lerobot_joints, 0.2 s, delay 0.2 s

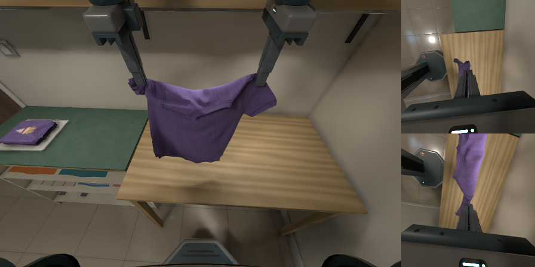R joints 132 37 -102 112 -62 89 -18, 518 -162 489, 13 0 -99, 99 0 13, 3. L joints 120 38 -86 112 113 -99 -13, 519 164 490, 14 -1 -99, 99 0 14, 4. Torso joints 771. Base. Head 0 48. Camera 140 1 693, 66 0 -75, 0 -100 0
{"right_j1.pos": 131.8, "right_j2.pos": 37.3, "right_j3.pos": -101.8, "right_j4.pos": 112.0, "right_j5.pos": -61.8, "right_j6.pos": 88.8, "right_j7.pos": -18.2, "right_grip.pos": 2, "left_j1.pos": 120.0, "left_j2.pos": 38.3, "left_j3.pos": -85.5, "left_j4.pos": 112.4, "left_j5.pos": 112.7, "left_j6.pos": -99.3, "left_j7.pos": -13.3, "left_grip.pos": 3, "t1.pos": 770.7, "forward.pos": 0.0, "left.pos": 0.0, "turn_left.pos": 0.0, "pan.pos": 0.1, "tilt.pos": 47.9}

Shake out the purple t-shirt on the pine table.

{"right_j1.pos": 128.1, "right_j2.pos": 38.0, "right_j3.pos": -103.3, "right_j4.pos": 115.8, "right_j5.pos": -60.4, "right_j6.pos": 87.1, "right_j7.pos": -16.1, "right_grip.pos": 1, "left_j1.pos": 116.0, "left_j2.pos": 39.1, "left_j3.pos": -87.2, "left_j4.pos": 115.7, "left_j5.pos": 114.9, "left_j6.pos": -97.5, "left_j7.pos": -11.3, "left_grip.pos": 4, "t1.pos": 770.2, "forward.pos": -0.6, "left.pos": -0.1, "turn_left.pos": 0.0, "pan.pos": 0.2, "tilt.pos": 47.9}
